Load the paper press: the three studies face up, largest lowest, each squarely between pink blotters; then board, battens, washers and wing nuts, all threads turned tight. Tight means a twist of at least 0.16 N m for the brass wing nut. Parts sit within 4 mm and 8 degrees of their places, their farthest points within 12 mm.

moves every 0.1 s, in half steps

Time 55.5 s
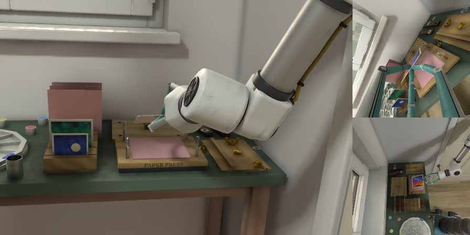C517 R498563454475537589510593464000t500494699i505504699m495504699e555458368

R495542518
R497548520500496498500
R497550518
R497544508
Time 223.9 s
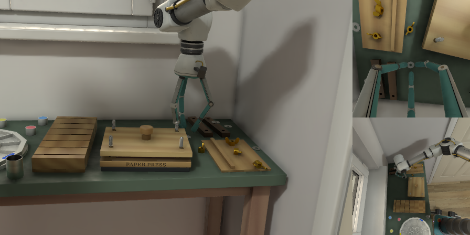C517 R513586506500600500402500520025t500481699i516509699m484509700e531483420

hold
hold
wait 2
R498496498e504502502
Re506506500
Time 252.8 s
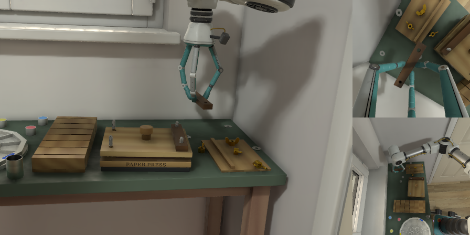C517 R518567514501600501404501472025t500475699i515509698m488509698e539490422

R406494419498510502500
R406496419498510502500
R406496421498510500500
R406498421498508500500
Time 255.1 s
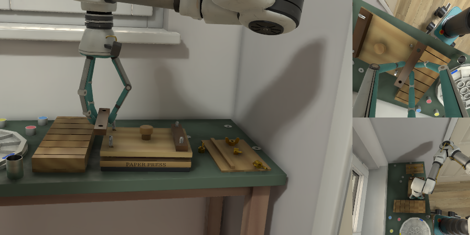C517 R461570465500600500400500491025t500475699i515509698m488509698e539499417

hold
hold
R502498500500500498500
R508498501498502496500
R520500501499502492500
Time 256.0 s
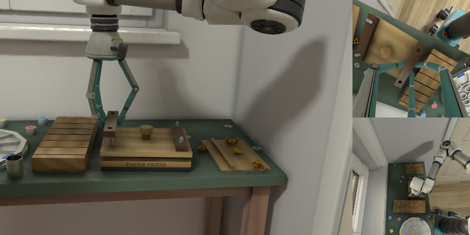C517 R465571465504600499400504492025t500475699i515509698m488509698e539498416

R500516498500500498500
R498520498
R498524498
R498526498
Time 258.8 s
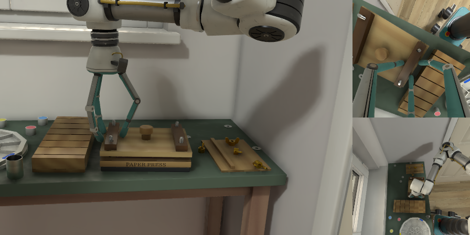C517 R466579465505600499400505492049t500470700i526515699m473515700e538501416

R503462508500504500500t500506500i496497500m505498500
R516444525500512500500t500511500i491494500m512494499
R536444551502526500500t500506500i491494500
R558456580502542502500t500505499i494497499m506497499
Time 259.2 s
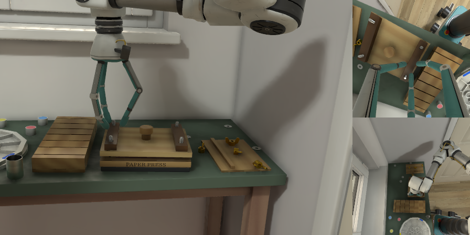C517 R468572468505600499400504496034t500478700i520512699m479512700e539498416

R573474600504554502500t500502500i499500500m501499500
R580486610504560502500t500502500i498499500m502499500
R582494614504564502500t500505499i493496498m507496498
R584496614504566502500t500501500i499499500m502499500e488492523
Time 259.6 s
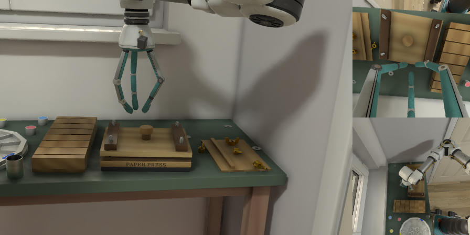C517 R482568488502600499405503532023t500481699i515509699m485509699e539496418

R578510606502562502500i501501501m499501501
R569532593504552502500
R553558572502538502500
R540576553502526500500
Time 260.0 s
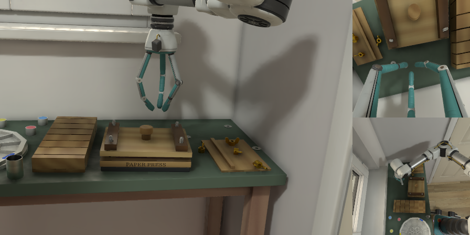C517 R493572503500600499419501558024t500482699i516509700m484510700e535497423

R527572536502516500500
R518556523502510498500
R509534513
hold
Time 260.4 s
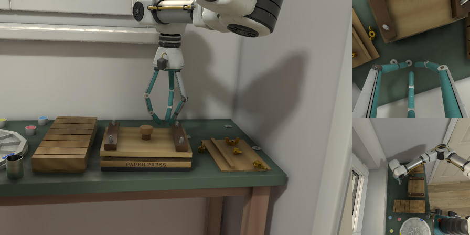C517 R498584510500600499425501566024t500481699i516509700m484510700e532501426

R498504500
R498498498502500500500
hold
hold
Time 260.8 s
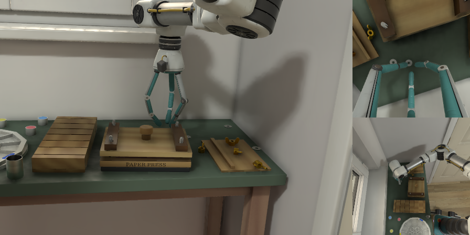C517 R499585511500600500425500567024t500481699i516509700m484510700e532501425

R500496496500514500500
R505494492500528500500
R509496491500540500500
R509498489500542500500
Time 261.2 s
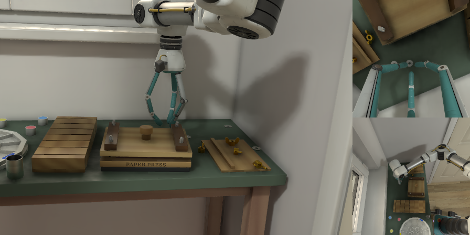C517 R499585510500600500435500576024t500481699i516509700m484510700e532502424

R505500490500530500500
hold
hold
hold
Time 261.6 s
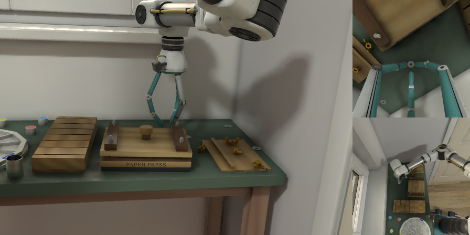C517 R500585509500600500445500584024t500481699i516509700m484510700e533502423

hold
R498502498
R498506498
R498516498
R498522500
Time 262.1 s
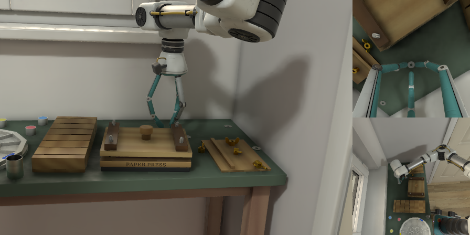C517 R500587509500600500445500584024t500481699i516509700m484510700e532503423

R498524500
R498520498
R498514498
R498508498
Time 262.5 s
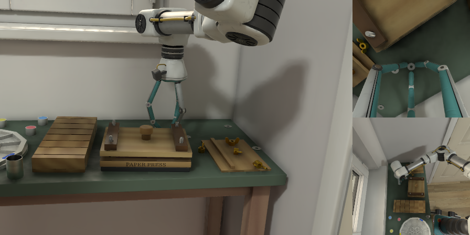C517 R500590509500600500445500584024t500481699i516509700m484510700e532504423

R498504498
hold
hold
Rt500505500i495497500m505497500
hold
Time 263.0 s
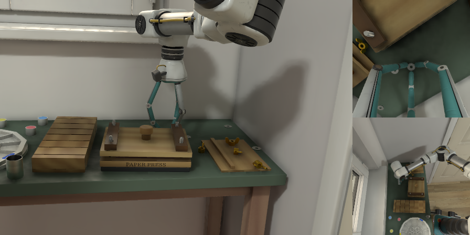C517 R500591509500600500445500584020t500484699i514508700m485509700e531505423

Rt500505500
Rt500505500i495497500m505497500
Rt500505500m505497500
Rt500505500i495497500
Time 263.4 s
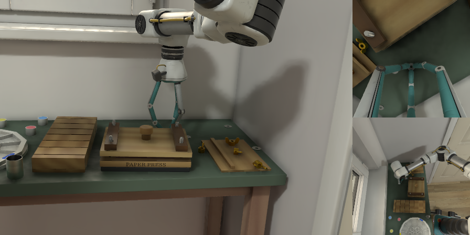C517 R500591509500600500445500584010t500489700i510506700m490506700e531504423

R498500498t500500499i499499500m501499500
Rt500505498i494496497m506496497
Rt500506497i492495496m508495496
hold
Rt500506498
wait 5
R498498498
R498496498
R498492498
R496486498
R490472493e508488499
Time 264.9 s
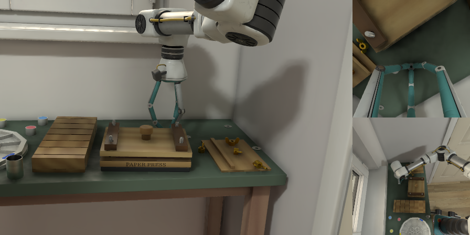C517 R500590509500600500445500584010t500489699i510506700m490506700e532504423

R479460484500496500500e514482495
R458448467500488500500
R438442449500480500500
R420438438500474500500
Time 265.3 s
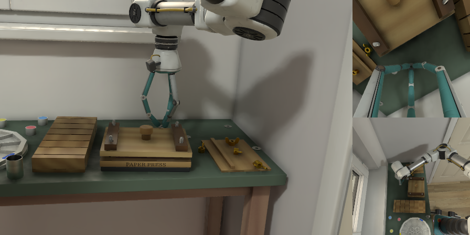C517 R495583505500600500441500580010t500489699i510506700m490506700e534501422

R413440431500470500500
R411446429500468500500
R409452429500468500500
R413458431498470500500
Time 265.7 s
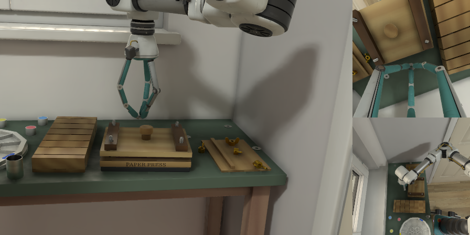C517 R480574493500600501427499568010t500489699i510506700m490506700e536500420

R418464436498472500500
R434474449498478500500
R453484462
R473492480
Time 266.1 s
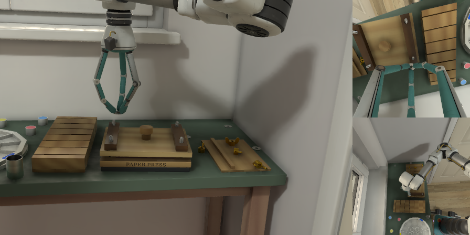C517 R468569484501600501418500557010t500489699i510506700m490506700e535500422

R489496491498498502500
R496498496
hold
hold
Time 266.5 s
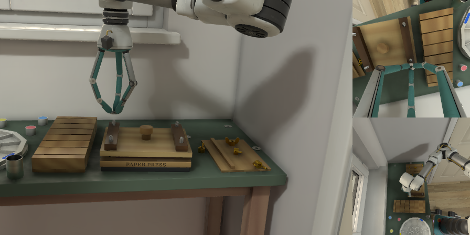C517 R467569483500600500418500557010t500489699i510506700m490506700e535500422

hold
R499500492
R499504486
R498510478
R498514476
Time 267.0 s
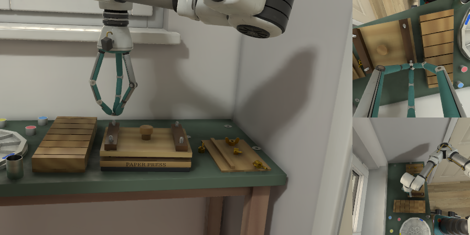C517 R467570481500600500418500557010t500489699i510506700m490506700e536501421

R497514482
R497514492
R496514498
R498516498
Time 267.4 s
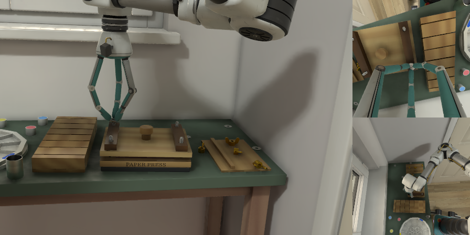C517 R467572479500600500418500557010t500489699i510506700m490506700e536502419

R498514498
R498510498
R498506498
hold
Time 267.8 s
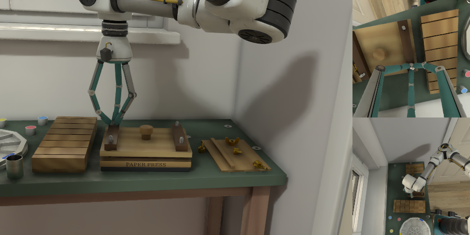C517 R467575479500600500418500557010t500489699i510506700m490506700e536503419

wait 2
Ri492495497m508495497
Rt500503499i495497498m505497498
Rt500497500i502501499m499501499
Rt500493501i506503500m495503500
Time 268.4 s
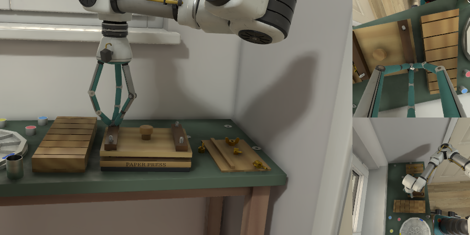C517 R467575479500600500418500557011t500489699i510506699m490506699e536503419

Rt500492500i507504500m494504500
hold
Rt500498500i502501500m498501500
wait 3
R498496500
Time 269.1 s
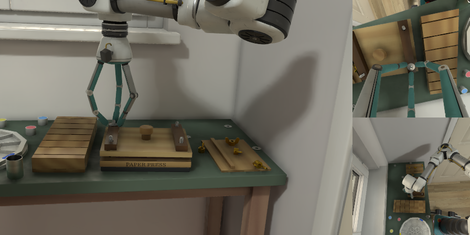C517 R467575479500600500418500557025t500481700i517510699m484510699e536503419

R498492500
R500486500
R512474507502506498500e510480497
R531464516502514498500
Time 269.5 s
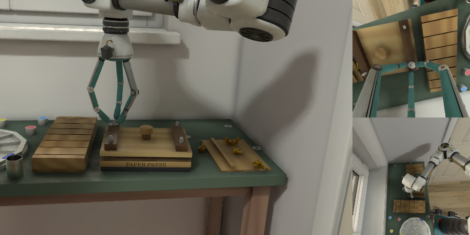C517 R467573479500600500418500557025t500481700i517510699m484510699e536502419

R565476537500530500500
R596500553500546500500
R616520565500558500500
R621532569500564500500
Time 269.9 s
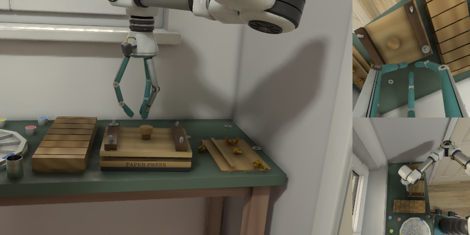C517 R484573489500600500437500578025t500481700i517510699m484510699e539498416

R621538569500566500500
R619542567502566500500
R610542562502558498500
R596540553502546498500
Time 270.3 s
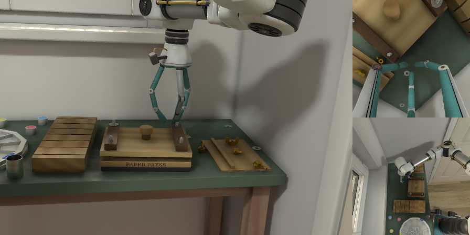C517 R502580500499600500467500594025t500481700i517510699m484510699e539499416

R571532541502532498500
R548522526502520498500
R523512512
hold
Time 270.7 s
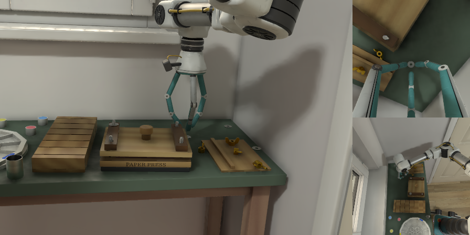C517 R513585506500600500482500598025t500481700i517510699m484510699e538501417

hold
hold
R498496498500500500500
hold
hold
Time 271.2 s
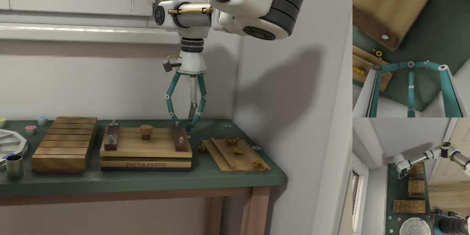C517 R513585506500600500482500598025t500481700i517510699m484510699e537501417

R498502498
R498508498
R498518498
R500524498e496504504
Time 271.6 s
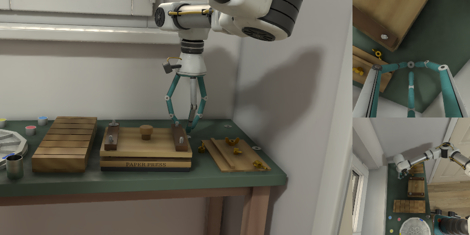C517 R513586506500600500482500598025t500481700i517510699m484510699e537501417

R500524498
R500518498
R498512498
R498508498
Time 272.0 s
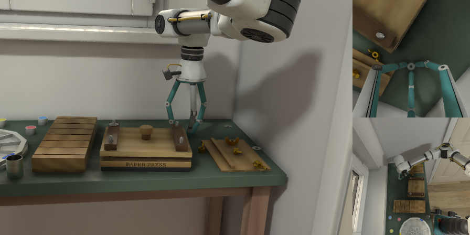C517 R513590506500600500482500598025t500481700i517510699m484510699e537502418

R498504498
hold
hold
Rt500505500i496498500m504497500
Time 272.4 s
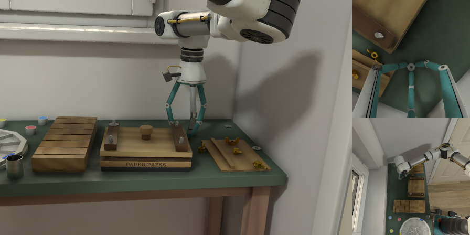C517 R513591506500600500482500598025t500481699i517510699m484510699e536502418

hold
Rt500505500i496498500m504498500
Rt500505500i496498500m504498500
Rt500505500i496498500m504498500
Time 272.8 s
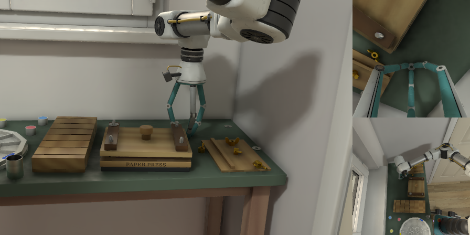C517 R513591506500600500482500598013t500487700i512507699m489507699e536502418

Rt500505500i496497500m504498500
Rt500505500i496497500m504498500
Rt500501500i499499500m501499500
Rt500505498i494496498m506496498
Rt500506497i493495496m508495496
hold
Ri493496497m508496497
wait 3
R498498498
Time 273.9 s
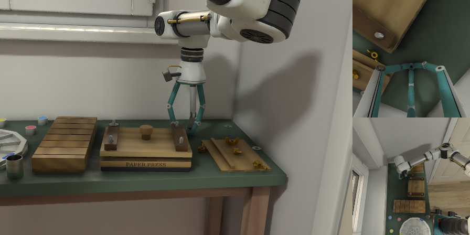C517 R513591506500600501482499598010t500489699i510506699m490506700e537502418

R498496498
R498494498
R498490498
R498484498
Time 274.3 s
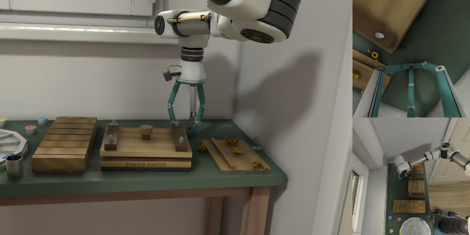C517 R513590506500600500482500598010t500489699i510506699m490506700e537502418

R495468490500496500500
R492452475500490500500
R483432453500474500500
R477420432500462500500
